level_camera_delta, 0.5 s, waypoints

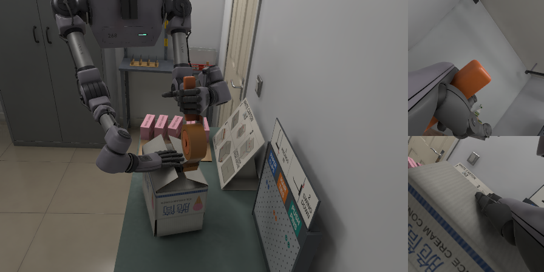R -108 758 906, 32 93 20, 75 -38 54, 33, tips 55 104 74, 31 148 91, 5 158 97, -21 149 93, -45 124 83. L -66 402 836, -95 -1 -32, -30 35 89, 6, tips 15 -10 124, 20 -33 78, 5 -30 77, -10 -25 73, -24 -26 76. Base. Camera 1803, 4 53 84, 100 -8 0

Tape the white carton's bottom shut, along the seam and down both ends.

R490544499498501507483t501499501i499492510m500492509r501494508l501497503 L496522436513499503501t500500500i500500497m500500493r500499495l500500498 B500500500
